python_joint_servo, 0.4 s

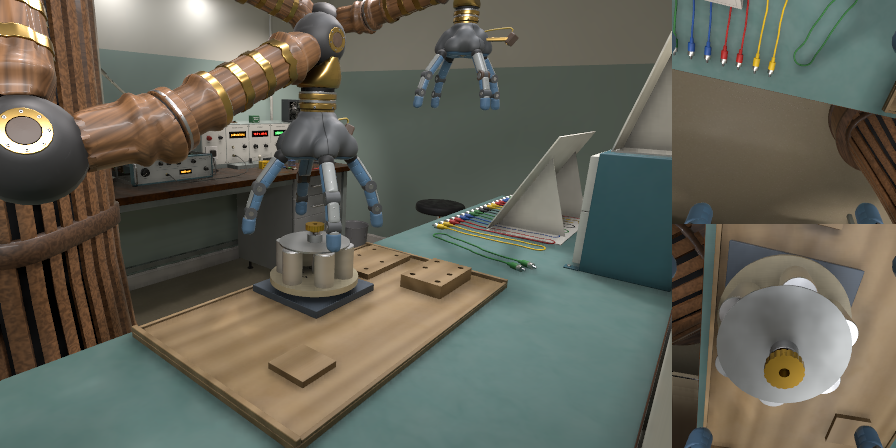R joints 64 28 -99 124 30 -116 120, 473 -119 136, 0 0 -100, 35 -94 0, 195, tips 0 -109 179, 110 0 179, 0 109 179, -110 0 178. L joints 45 72 -74 83 69 -103 145, 777 327 338, 0 0 -100, 37 -93 0, 195, tips 0 110 179, 110 0 179, 0 -110 179, -110 0 179. Torso joints 566. Camera 548 -838 330, -5 96 -26, 100 6 3
right.servo_j([1.120, 0.483, -1.732, 2.160, 0.531, -2.017, 2.094])
right.gripper.move(0.195)
right.move_thumb(0.000, -0.109, 0.179)
right.move_index(0.110, 0.000, 0.179)
right.move_middle(0.000, 0.109, 0.179)
right.move_ring(-0.110, 0.000, 0.178)
left.servo_j([0.785, 1.253, -1.290, 1.452, 1.211, -1.796, 2.531])
left.gripper.move(0.195)
left.move_thumb(0.000, 0.110, 0.179)
left.move_index(0.110, 0.000, 0.179)
left.move_middle(0.000, -0.110, 0.179)
left.move_ring(-0.110, 0.000, 0.179)
torso.move(0.566)

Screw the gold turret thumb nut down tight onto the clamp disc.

right.servo_j([1.090, 0.569, -1.759, 2.157, 0.607, -1.966, 1.894])
right.gripper.move(0.181)
right.move_thumb(0.000, -0.098, 0.179)
right.move_index(0.100, 0.000, 0.179)
right.move_middle(0.000, 0.100, 0.179)
right.move_ring(-0.099, 0.000, 0.178)
left.servo_j([0.784, 1.253, -1.290, 1.451, 1.211, -1.796, 2.530])
